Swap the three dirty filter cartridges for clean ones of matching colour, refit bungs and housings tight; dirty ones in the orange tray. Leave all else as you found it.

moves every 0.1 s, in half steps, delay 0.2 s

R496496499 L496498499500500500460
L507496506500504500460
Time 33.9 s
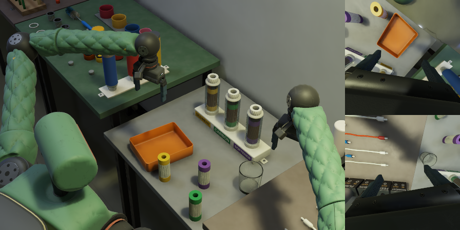C541 R587768510500600500419500559110e586741387 L474778602500600500419500558110e353743632

L522492517500512500460
L543484533501518498460
R498498499 L564478547501520498500e565500506
L578474557500520500500e580496503
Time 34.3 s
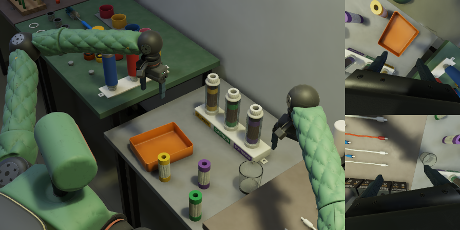C541 R587768510500600500419500558110e586741387 L478777605500600500422500563067e355743633

L585474559500520500500e589498502
L585474561501520498500e592498498
L587472561502520499500e595498495
L585472561502518499500e598498492
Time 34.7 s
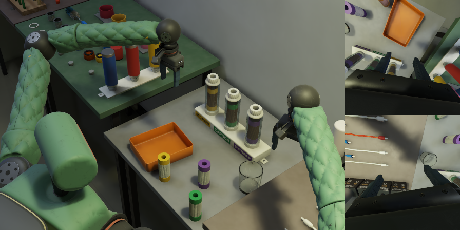C541 R587768510500600500419500558110e586741387 L495773617500600499432500574060e369742633

L586472563502518499500e601498488
L584472563501520498500e602498485
L585472561501520498500
L583474560502518499500
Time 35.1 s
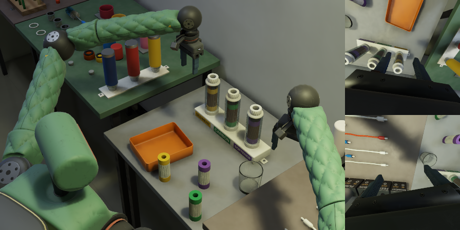C541 R587768510500600500419500558110e586741387 L514767630500600500443500582060e387741631

L580474557502520499500
L564478547502520499500
L545482533502520499500
L522488519502514501500
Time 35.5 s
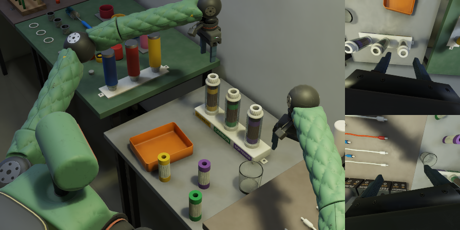C541 R587768510500600500419500558110e586741387 L531763642500600499456501590060e407740627

L504492507
hold
L496496499501500498500
L498498499
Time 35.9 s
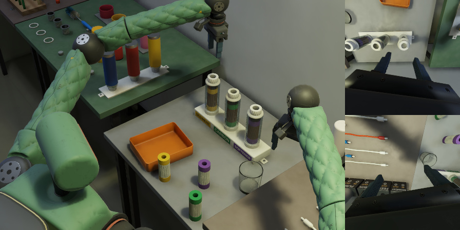C541 R587768510500600500419500558110e586741387 L536761646499600500463500593060e415740624

L497508503
L496522507501502498500
L495544509501504498500
L494566507500504500500e507534510
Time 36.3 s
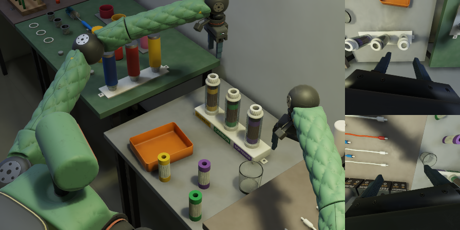C541 R587768510500600500419500558110e586741386 L536763646500600500463500593060e415740624

L497578503500504500500
L498576501500504500500
L496558499
L496542499500504500500
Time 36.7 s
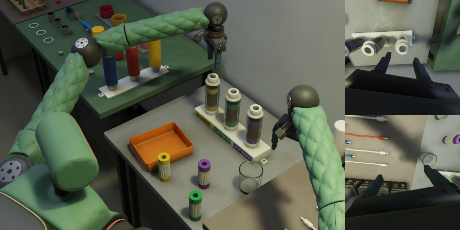C541 R587768510500600500419500558110e585741387 L536777648501600500466500594060e413746627

L497518497
L497504497
hold
hold
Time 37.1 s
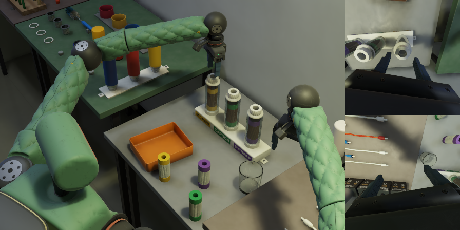C541 R587768510500600500419500558110e585741386 L536785648500600500468500595060e412751629

hold
hold
L496496499
L494494498
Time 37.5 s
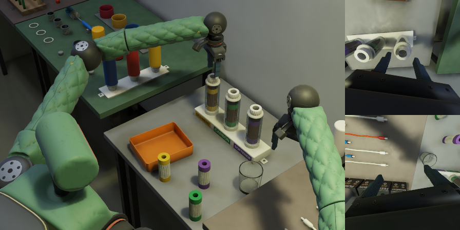C541 R587768510500600500419500558110e586741386 L536785648500600500468500595060e412751629

hold
hold
hold
L496520499
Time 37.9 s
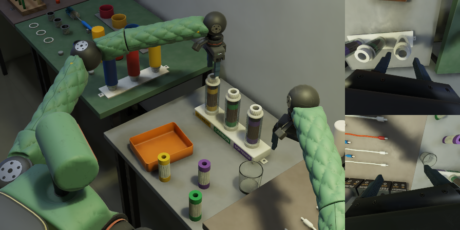C541 R587768510500600500419500558110e585741387 L536784648500600500468500595060e411751629

L496540499500502500500
L498546501
L498534501
L496520499
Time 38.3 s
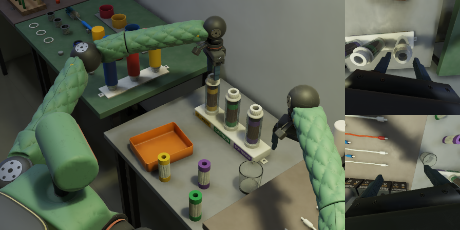C541 R587768510500600500419500558110e585741387 L536789647500600500469500595060e411753630

hold
hold
hold
L498500499498506499500
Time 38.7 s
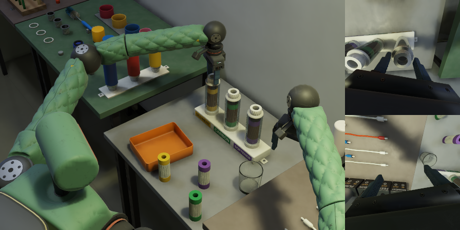C541 R587768510500600500419500558110e585741386 L536794648500600500469500595060e410756631

L498504501498510499471
hold
L496498499
hold
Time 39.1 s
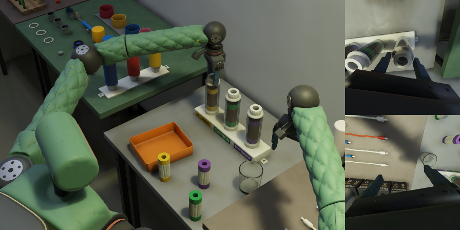C541 R587768510500600500419500558110e585741387 L536795648500600499473501596060e410756631

hold
hold
L496496499500492500500
L496496499500454500500
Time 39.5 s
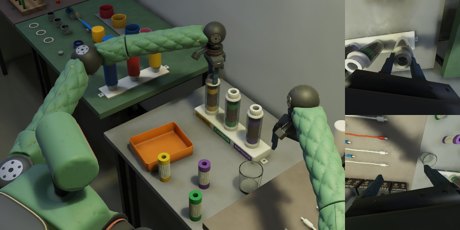C541 R587768510500600500419500558110e585741386 L536795648500600499473501596041e410757631

L496496499500410500500e519490493
L496496499500388500500
L496496499500386500500
L496496499500384500500
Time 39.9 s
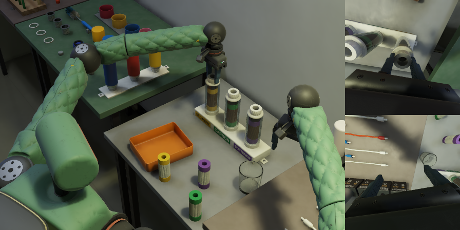C541 R587768510500600500419500558110e585741386 L536795648501600500436501577041e410755631

L496496499500384500500
L496496499500384500500e519486491
L496496499499384502500
L496496499499388502500
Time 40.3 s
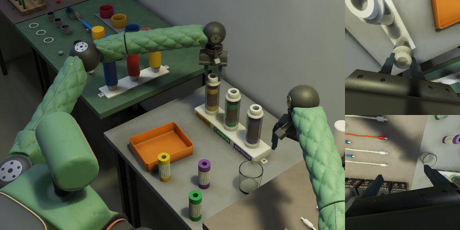C541 R587768510500600500419500558110e585741386 L536795648501600500400501503041e410752630

L496496499500388500500
L496496499498386501500e517490490
L496496499498384499500
L496496499498384499500
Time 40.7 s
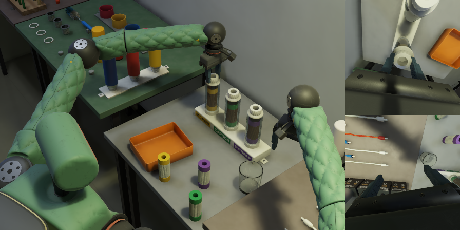C541 R587768510500600500419500558110e585741387 L536795648501600500429501429041e409748629

L496496499498384501500
L496496499498388501500e520486487
L496496499498386499500
L496496499498386499500
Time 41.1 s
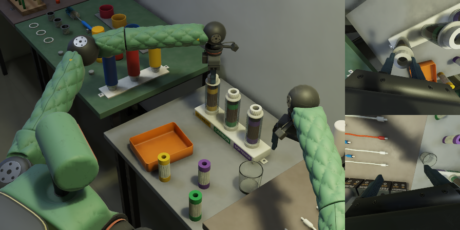C541 R587768510500600500419500558110e586741386 L536795648500600500506500400041e409744628

L496496499498386499500
L496496499498384499500e520484487
L496496499498386499500
L496496499500388500500
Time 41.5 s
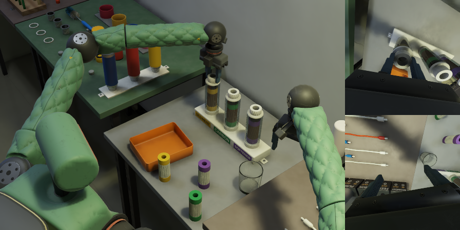C541 R587768510500600500419500558110e585741387 L536795648500600500578500438041e410739625

L496496499500386500500
L496496499500384500500e523482484
L496496499500384500500
L496496499500386500500
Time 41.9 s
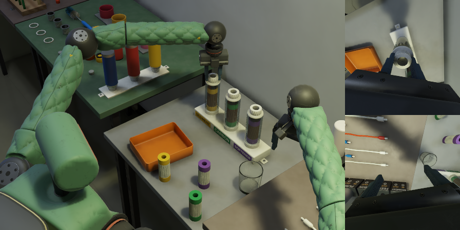C541 R587768510500600500419500558110e586741387 L536795648500600500599500516041e410734623

L496496499500386500500e526480480
L496496499500384500500
L496496499500392500500
L496496499499430502500
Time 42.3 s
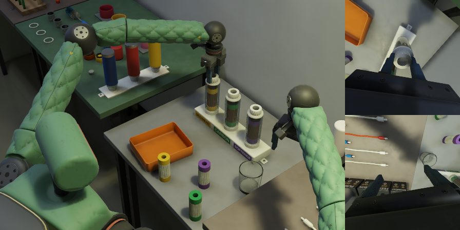C541 R587768510500600500419500558110e586741387 L536795648501600500555500584041e411727619

hold
hold
hold
L496496499500500500514
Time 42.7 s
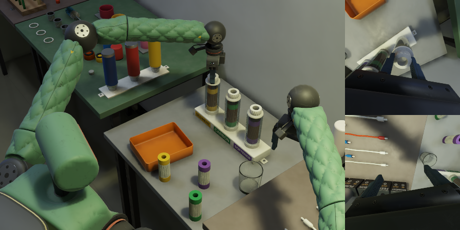C541 R587768510500600500419500558110e586741387 L536795648501600500517500599041e412723617

hold
hold
hold
L496498499499508502500
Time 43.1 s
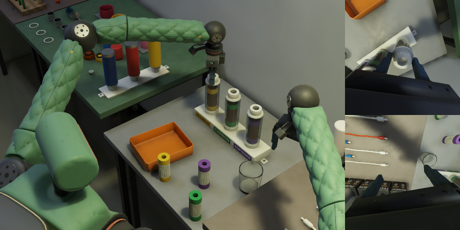C541 R587768510500600500419500558110e586741387 L536794648501600500517500599055e412723617

L496498499500546500500
L498498499500588500500
L496498501500608500500e514540516
L496498501500610500500
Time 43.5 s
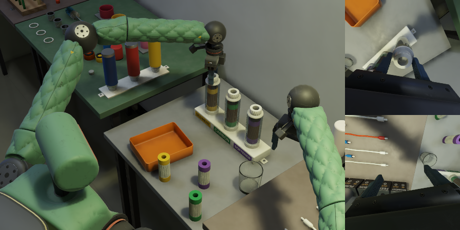C541 R587768510500600500419500558110e586741387 L536794648500600500539500592055e412724617

L496496499500612500500
L496496499500612500500
L498496499501612498500
L498498499501612498500e513536512
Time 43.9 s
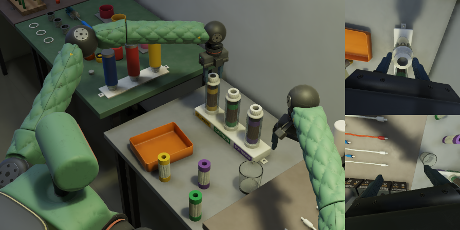C541 R587768510500600500419500558110e585741387 L536794648500600500594500534055e411730621

L496498499500614500500
L496496499500614500500
L496498499500612500500
L496498499501614498500e516532509
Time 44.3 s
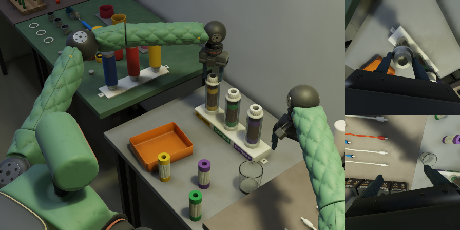C541 R587768510500600500419500558110e585741387 L536794648500600500593500463055e410736624

L498498499501612498500
L498496499500614500500
L496498499500614500500
L496498499500614500500
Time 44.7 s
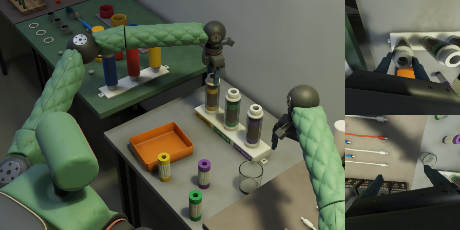C541 R587768510500600500419500558110e586741387 L536794648501600500527500404055e409741626

L496496499500614500500e518526503
L496498499500614500500
L498496499501614498500
L498498499501614498500
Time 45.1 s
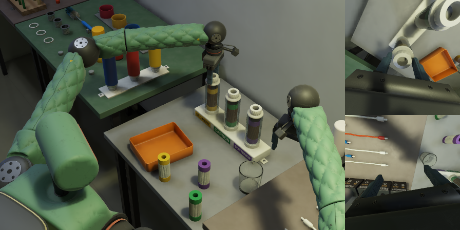C541 R587768510500600500419500558110e586741386 L536795648500600500447500415055e410746628

L496498499500614500500e518522501
L496496499500612500500
L496494499500614500500
L496498499500612500500
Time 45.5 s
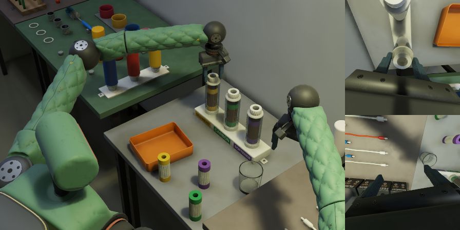C541 R587768510500600500419500558110e586741386 L536795648500600500402500483055e410750630

L498500499500614500500
L498498499500606500500e521518498
L496496499500570500500
L496496499500534500476
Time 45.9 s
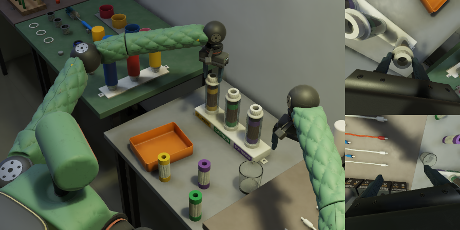C541 R587768510500600500419500558110e586741386 L536795648500600500415500553055e410754630

L496496499501512498500
hold
L496496501500502500500
L498498499
